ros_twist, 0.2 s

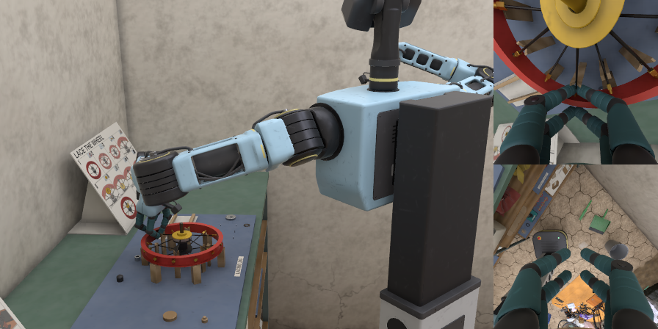R 332 -340 333, 0 0 -100, 0 -100 0, 13, tips 19 -14 131, 19 15 131, -19 15 131, -19 -14 131. L 530 345 88, 28 -10 -96, -38 90 -20, 0, tips 18 8 129, 19 -7 130, -19 -6 129, -19 4 129. Base. Camera -688 904 683, 77 -56 -30, -59 -81 -2

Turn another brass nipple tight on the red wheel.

right_twist: {linear: {x: 0.000, y: 0.002, z: 0.000}, angular: {x: 0.00, y: 0.00, z: 0.00}}
right_gripper: {position: 0.013}
right_thumb: {thumb_x: 0.000, thumb_y: 0.000, thumb_z: 0.000}
right_index: {index_x: 0.000, index_y: 0.000, index_z: 0.000}
right_middle: {middle_x: 0.000, middle_y: 0.000, middle_z: 0.000}
right_ring: {ring_x: 0.000, ring_y: 0.000, ring_z: 0.000}
left_twist: {linear: {x: -0.007, y: 0.012, z: -0.010}, angular: {x: -1.11, y: -0.30, z: 0.39}}
left_gripper: {position: 0.000}
left_thumb: {thumb_x: 0.000, thumb_y: 0.000, thumb_z: 0.000}
left_index: {index_x: 0.000, index_y: 0.000, index_z: 0.000}
left_middle: {middle_x: 0.000, middle_y: 0.000, middle_z: 0.000}
left_ring: {ring_x: 0.000, ring_y: 0.000, ring_z: 0.000}
cmd_vel: {linear: {x: 0.000, y: 0.000}, angular: {z: 0.00}}
